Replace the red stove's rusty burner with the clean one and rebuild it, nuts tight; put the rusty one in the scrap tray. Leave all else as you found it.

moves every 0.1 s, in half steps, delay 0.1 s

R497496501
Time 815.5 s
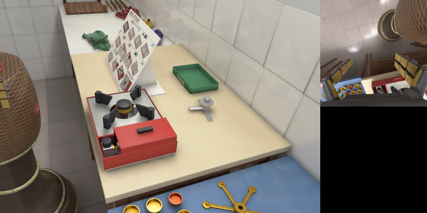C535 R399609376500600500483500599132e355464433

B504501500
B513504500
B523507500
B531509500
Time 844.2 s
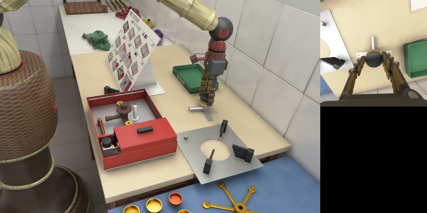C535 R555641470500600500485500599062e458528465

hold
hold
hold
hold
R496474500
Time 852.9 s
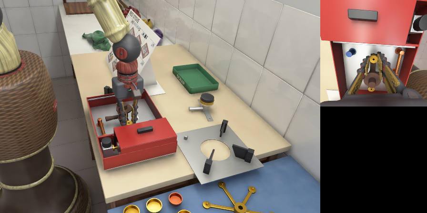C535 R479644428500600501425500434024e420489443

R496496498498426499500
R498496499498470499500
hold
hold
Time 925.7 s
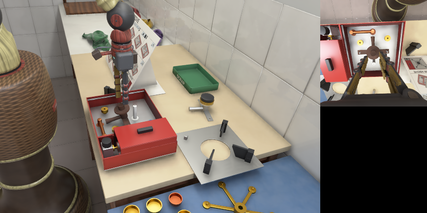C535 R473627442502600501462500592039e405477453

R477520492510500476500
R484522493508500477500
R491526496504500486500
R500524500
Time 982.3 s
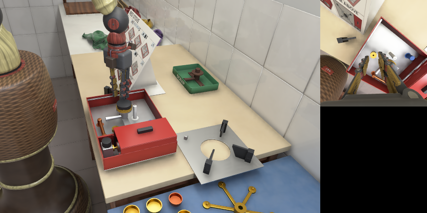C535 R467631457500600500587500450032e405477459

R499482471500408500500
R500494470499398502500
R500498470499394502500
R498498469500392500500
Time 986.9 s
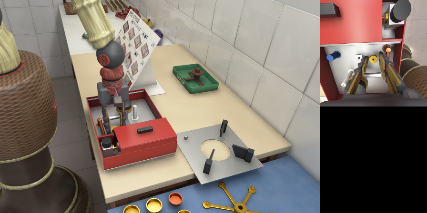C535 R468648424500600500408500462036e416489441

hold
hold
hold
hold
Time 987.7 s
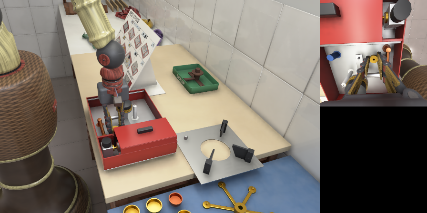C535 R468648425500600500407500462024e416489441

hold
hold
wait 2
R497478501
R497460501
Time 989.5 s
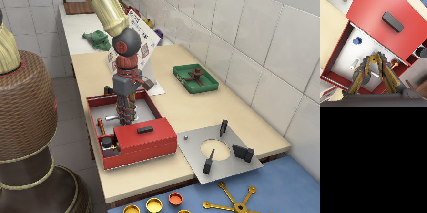C535 R479640428500600500451500413024e417487444

hold
R497500501
R497502501
R497504501
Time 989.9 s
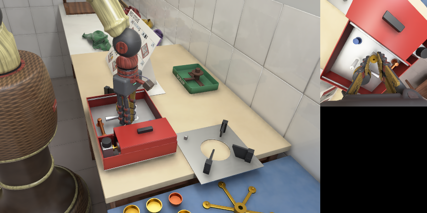C535 R479640428500600500451500413024e418487444

R498506499
R497508501
R497510501
R499508502
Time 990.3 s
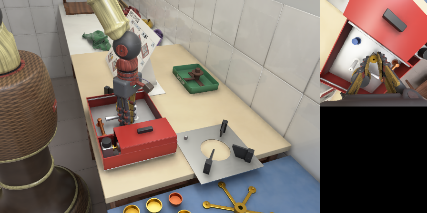C535 R479643428500600500451500413024e419489444

hold
R497498501
hold
hold
R497498501498550499500
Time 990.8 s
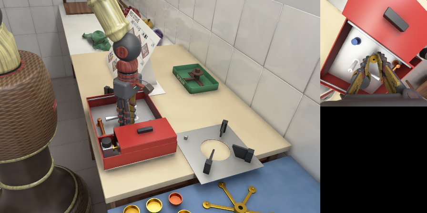C535 R479643428500600500451500413024e419489444

R497498501498598499500
R497498501500622500500
R497498501500622500500
R497498501500624500500
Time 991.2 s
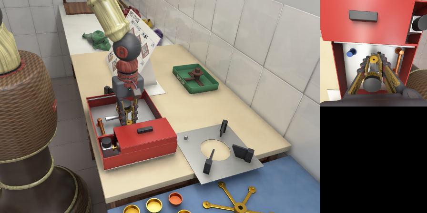C535 R479643428500600500404500473024e419489444

R497498501500624500500
R497498503500624500500
R495498502500622500500
R495498502500624500500
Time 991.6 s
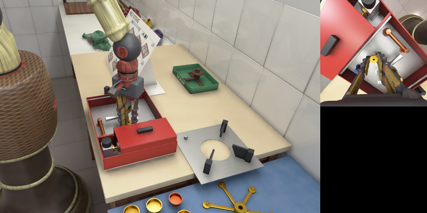C535 R480643428500600500418500558024e419489444

R495498502500624500500
R497498503500624500500
R496498505500624500500
R496498505500624500500
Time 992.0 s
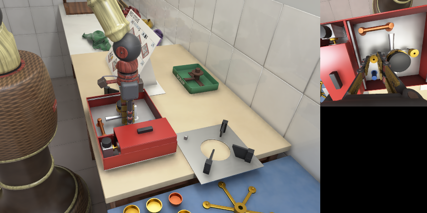C535 R479643427500600500494500600024e419489444

R496498505500622500500
R496498505500622500500
R496498505500624500500
R498498505500624500500
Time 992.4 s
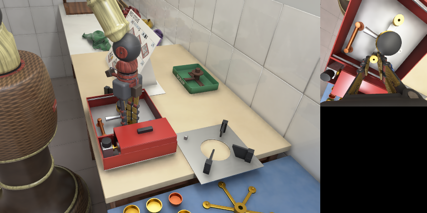C535 R479644427500600500574500568024e419489444

R498498505500624500500
R498498505500624500500
R498498505500624500500
R498498504500622500500
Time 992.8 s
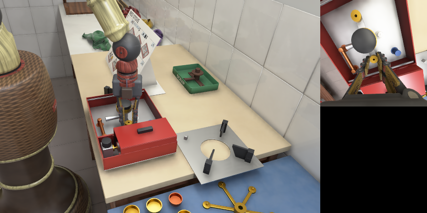C535 R479644427500600500599500485024e419489444

R498498504501622498500
R498498504501624498500
R498500504500624500500
R498500504500624500500
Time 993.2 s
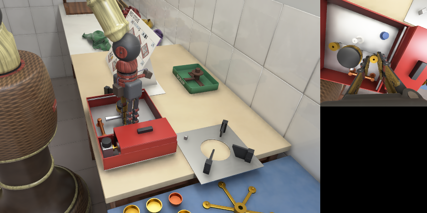C535 R479644428500600500550500414024e419489444

R499500502501616498500
R499498502501574498500
R499498502500528500500
hold
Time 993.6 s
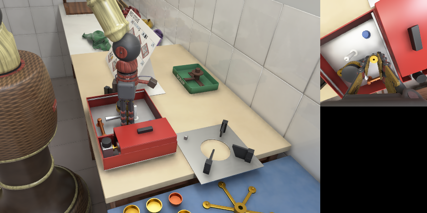C535 R479644428500600500498500400024e419489444

hold
R497496501500500500500
hold
hold
hold
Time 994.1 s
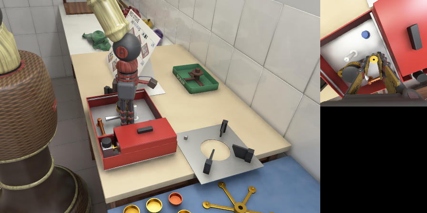C535 R479644428500600500497500400024e419489444

R497496501500500500510
R497498501500500500507
hold
R499500502
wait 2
R497494501501496498500
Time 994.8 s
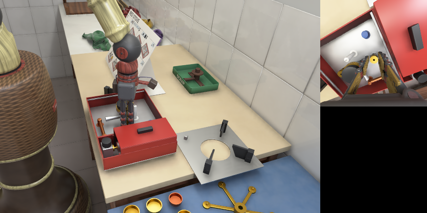C535 R479644428500600500497500400031e420490444

R497494501501460498500
R497496501500412500500
R500498500498384499500
R499498502500378500500
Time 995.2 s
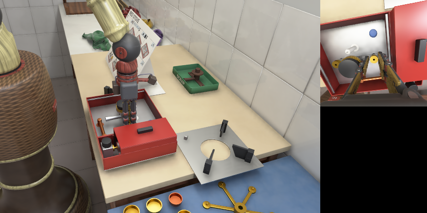C535 R479644428500600500547500412031e419489444

R497496501500378500500
R497496501500376500500
R497496501500376500500
R497496501500376500500
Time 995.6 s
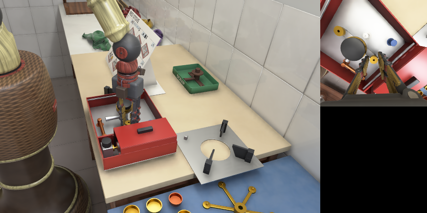C535 R479644428500600500598500481031e419489444

R497496501500376500500
R497496501500378500500
R497498501500378500500
R500498500500376500500
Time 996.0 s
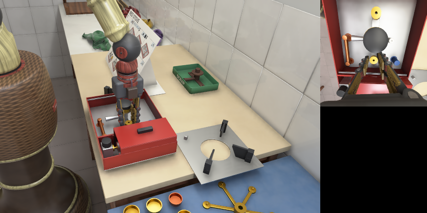C535 R479644428500600500576500565031e419489444

R499496502500376500500
R497496501500376500500
R497496501500376500500
R493498501500376500500
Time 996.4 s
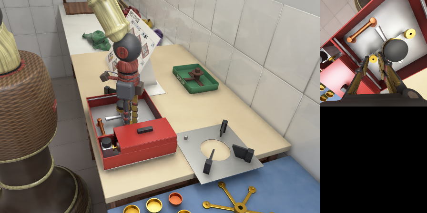C535 R480644427500600500497500600031e419489443

R492498503500378500500
R497496503500378500500
R499498502500376500500
R497498501500376500500
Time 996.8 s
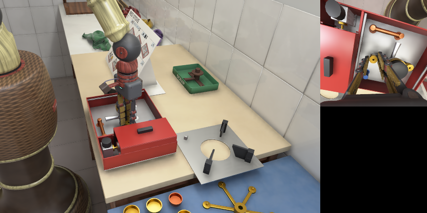C535 R480644428500600500421500561030e420490443

R495498502498376499500
R497496501499376497500
R499496502501376498500
R500496500500378500500
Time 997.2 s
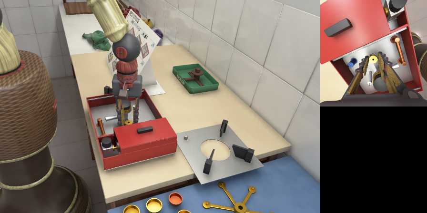C535 R479644428500600500403500476031e419489444

R500496500500378500500
R497496501500380500490
R497496501500416500500
R497498501500464500500
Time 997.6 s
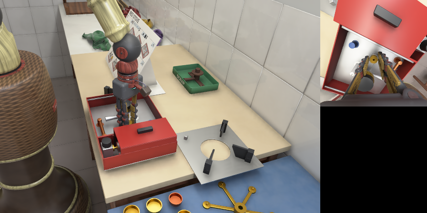C535 R479644428500600500444500417031e419489443

hold
hold
hold
R497496501500502500496
R497496501500540500500
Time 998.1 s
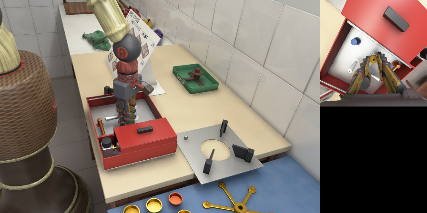C535 R479644428500600500451500413024e420490443

R497496501500588500500
R497496501498616499500
R497496501500622500500
R497496501500622500500
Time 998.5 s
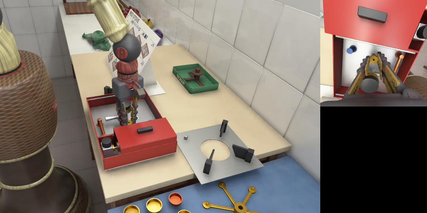C535 R479644428500600500414500449024e419489444

R497496501500624500500
R497496503500624500500
R497496503500624500500
R497496503500624500500
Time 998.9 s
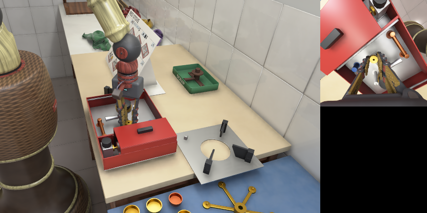C535 R479644428500600500411500545024e419489444

R497496503500624500500
R497496503500622500500
R497498503500622500500
R497498503500624500500
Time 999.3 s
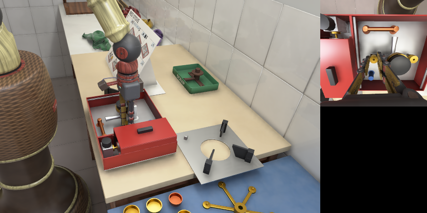C535 R479644427500600500468500595024e419489444

R497498503500624500500
R497498503500624500500
R496498505500624500500
R496498505500624500500
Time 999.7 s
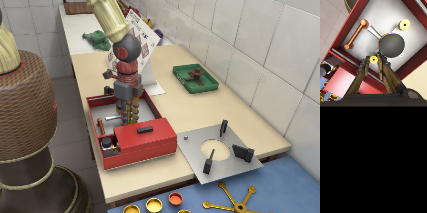C535 R479644427500600500562500578024e419490443

R498498505500624500500
R498498505500622500500
R498498504500622500500
R498498504500624500500
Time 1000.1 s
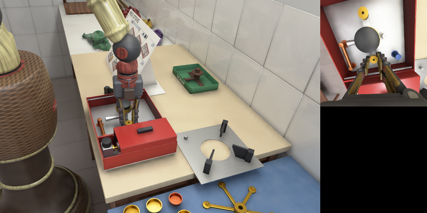C535 R479644427500600500600500501024e420490444

R498498504501624498500
R498498504501624498500
R498498504500624500500
R498498504500624500500
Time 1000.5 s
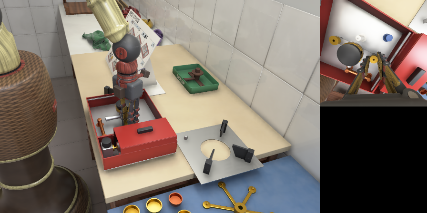C535 R479644428500600500563500422024e419490444

R498498504500620500500
R499498502500584500500
R499498502500536500500
hold
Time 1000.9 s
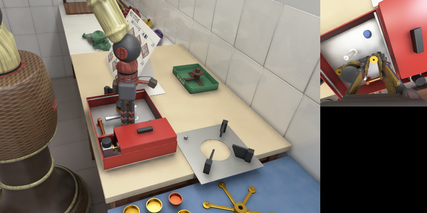C535 R479644428500600500498500400024e420490443

hold
R499498502500500500510
R499498502500500500506
hold
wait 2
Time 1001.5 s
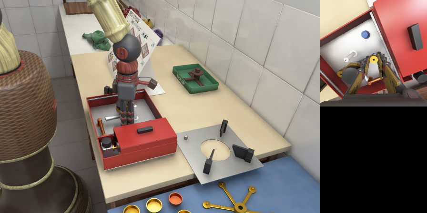C535 R479644428500600500497500400028e420490443

hold
R496494500501482498500
R496496500501436498500
R497496501500396500500
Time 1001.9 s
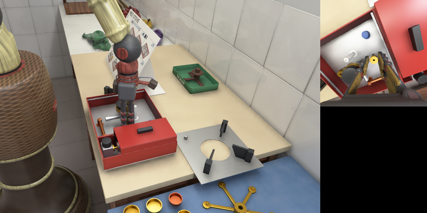C535 R479644428500600500507500400030e419490443

R499496502498378499500
R499496502498376499500
R497498501500376500500
R497496501500376500500
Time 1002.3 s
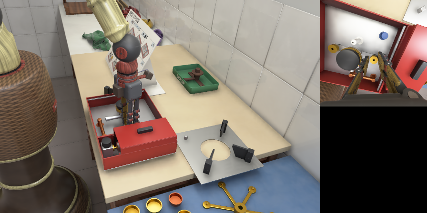C535 R479644428500600500574500432030e419490444

R497496501500378500500
R497496501500378500500
R497498501500376500500
R499496502500376500500
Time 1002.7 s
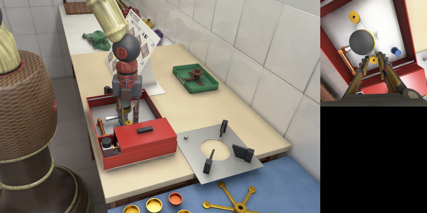C535 R479644428500600500597500525030e419490444

R499496502500376500500
R497496501500376500500
R497498501500378500500
R497498501500378500500
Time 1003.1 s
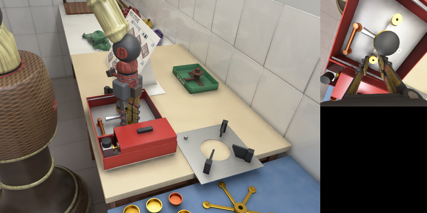C535 R479644428500600500550500586030e419490444

R497498501500376500500
R492498503500376500500
R495496502498376499500
R497496501498376499500
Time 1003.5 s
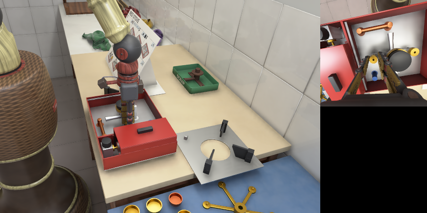C535 R479644428500600501455499589030e419490443

R499498502500376500500
R497498503500376500500
R493498501500376500500
R497494501501376498500
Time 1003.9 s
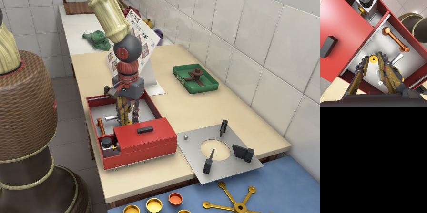C535 R479644428500600500402500520030e419490444

R499496502500378500500
R500498500498378499500
R497498501500376500500
R497496501500394500491
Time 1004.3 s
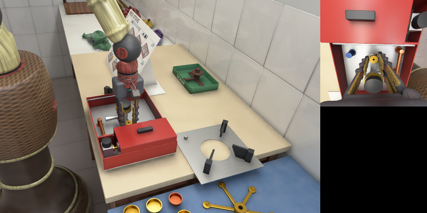C535 R479644428500600500422500437030e420490444

R497496501500440500500
hold
hold
hold
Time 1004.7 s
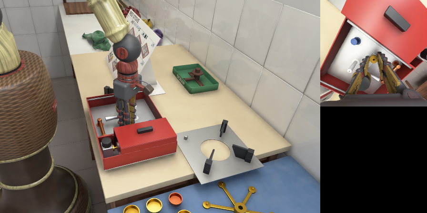C535 R479644428500600500451500413025e420490444

hold
R499496502501518498495
R499496502501564498500
R499496502500604500500
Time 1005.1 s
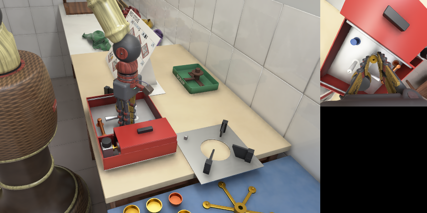C535 R479644428500600500443500418025e419490443

R499496502500622500500
R499496502500624500500
R497496501500624500500
R497496501500622500500
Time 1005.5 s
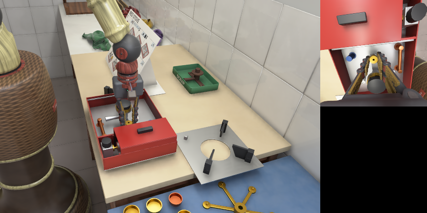C535 R479644428500600500402500480024e420490443

R497496501500622500500
R497496501500624500500
R497496501500624500500
R497496503500624500500
